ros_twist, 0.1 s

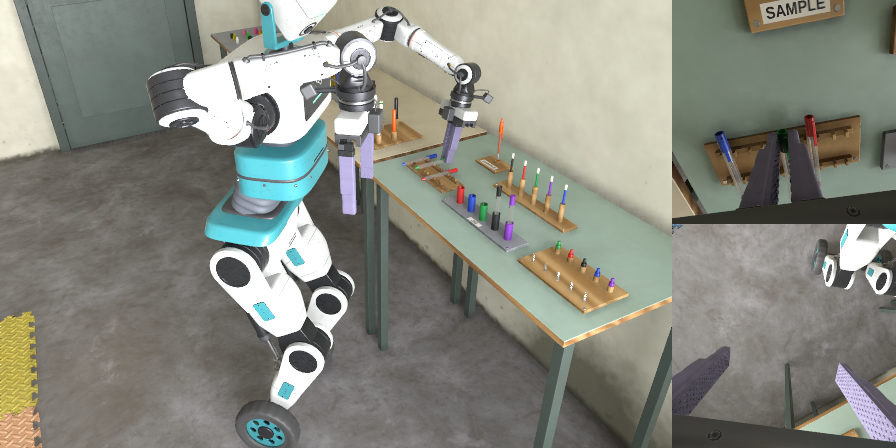R 338 -370 328, 0 0 -100, 0 100 0, 128. L 431 351 48, -15 -16 -97, 63 -78 3, 11. Base. Camera 592 -1340 890, -25 80 -54, 96 27 -4

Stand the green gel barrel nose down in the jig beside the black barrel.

right_twist: {linear: {x: 0.000, y: 0.000, z: 0.000}, angular: {x: 0.00, y: 0.00, z: 0.00}}
right_gripper: {position: 0.128}
left_twist: {linear: {x: 0.049, y: -0.070, z: 0.185}, angular: {x: -0.33, y: -1.02, z: -0.86}}
left_gripper: {position: 0.007}
cmd_vel: {linear: {x: 0.000, y: 0.000}, angular: {z: 0.00}}
